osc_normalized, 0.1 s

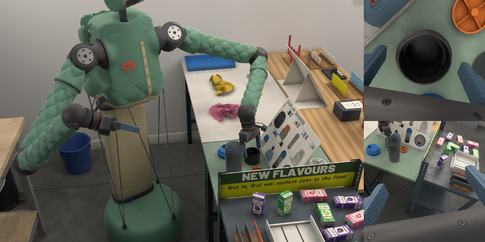R 690 -289 1290, 23 87 -44, 92 -5 39, 110. L 620 374 866, 21 4 -98, 21 -98 0, 102. Base. Camera 1849 -757 2074, -73 43 -53, 53 85 -4

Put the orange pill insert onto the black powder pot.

[-0.003, 0.000, 0.002, 0.000, 0.000, 0.000, -1.00, 0.033, -0.011, 0.086, 0.027, -0.031, -0.167, -0.85, 0.000, 0.000, 0.000]
